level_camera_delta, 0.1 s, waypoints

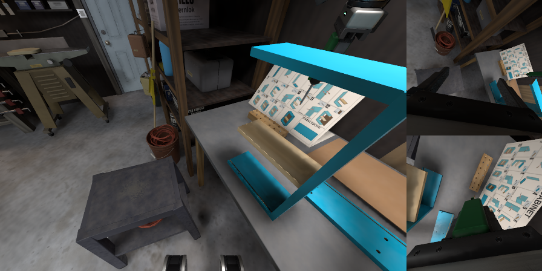R 354 122 423, 4 99 13, 42 -14 90, 42. L -386 -6 300, 39 71 59, 91 -40 -12, 110. Base. Head 0 44. Camera 462, 0 70 72, 100 0 0

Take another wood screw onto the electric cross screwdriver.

R496565510500500500490 L498500499500500500500 B500500500 E500498
